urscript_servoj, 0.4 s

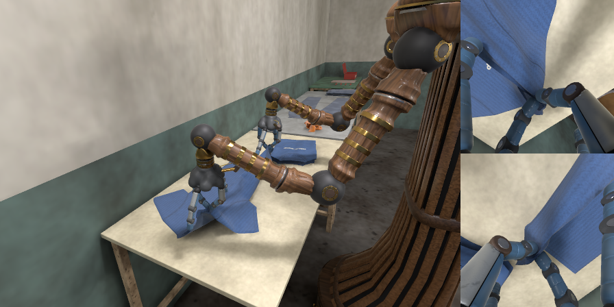R joints 36 30 -60 108 30 -114 42, 635 -128 964, 7 6 -100, 99 -11 7, 0, tips 0 -12 176, 129 0 171, 0 7 173, -116 0 177. L joints 41 27 -24 94 18 -116 -14, 665 457 949, 7 -8 -99, -99 7 -7, 0, tips 0 10 175, 115 0 177, 0 -9 173, -116 0 177. Torso joints 472. Base. Camera 218 1127 1492, 42 -82 -39, -90 -44 -6
servoj([0.6262, 0.5158, -1.0422, 1.8833, 0.5211, -1.9979, 0.7397]) # right
rq_move(255) # right
set_thumb([0.000, -0.012, 0.176]) # right
set_index([0.129, 0.000, 0.171]) # right
set_middle([0.000, 0.007, 0.173]) # right
set_ring([-0.116, 0.000, 0.177]) # right
servoj([0.7127, 0.4760, -0.4218, 1.6442, 0.3196, -2.0178, -0.2514]) # left
rq_move(255) # left
set_thumb([0.000, 0.010, 0.175]) # left
set_index([0.115, 0.000, 0.177]) # left
set_middle([0.000, -0.009, 0.173]) # left
set_ring([-0.116, 0.000, 0.177]) # left
set_torso([0.472])
set_base([0.000, 0.000, 0.0000])

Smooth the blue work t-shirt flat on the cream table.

servoj([0.5988, 0.5879, -1.0109, 1.8685, 0.5777, -1.9856, 0.7546]) # right
set_thumb([0.000, 0.007, 0.163]) # right
set_index([0.130, 0.000, 0.171]) # right
set_middle([0.000, -0.016, 0.156]) # right
set_ring([-0.115, 0.000, 0.177]) # right
servoj([0.7102, 0.5411, -0.4381, 1.6157, 0.3823, -2.0172, -0.2088]) # left
rq_move(254) # left
set_thumb([0.000, -0.007, 0.163]) # left
set_middle([0.000, 0.016, 0.154]) # left
set_ring([-0.115, 0.000, 0.177]) # left
set_base([0.000, 0.000, -0.0001])
